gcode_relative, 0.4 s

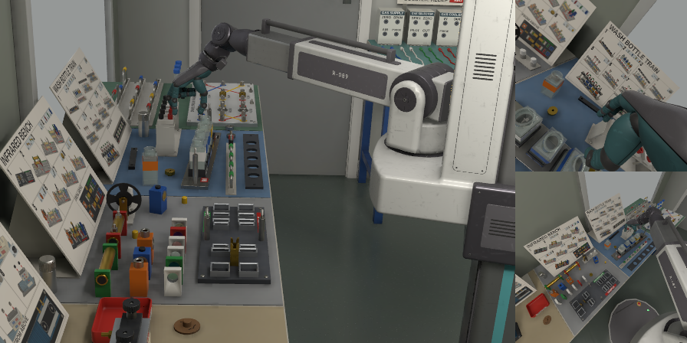R 697 -205 158, -2 0 -100, 96 29 -2, 56, tips 15 12 122, 24 83 123, 6 83 123, -8 31 78, -18 32 70. Base. Camera -21 1790 849, 23 -90 -38, -96 -26 3

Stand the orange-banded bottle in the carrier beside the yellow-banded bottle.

G91 G1 X21.9 Y94.3 Z-12.0 A-0.2 B-0.9 C3.6 S56.2
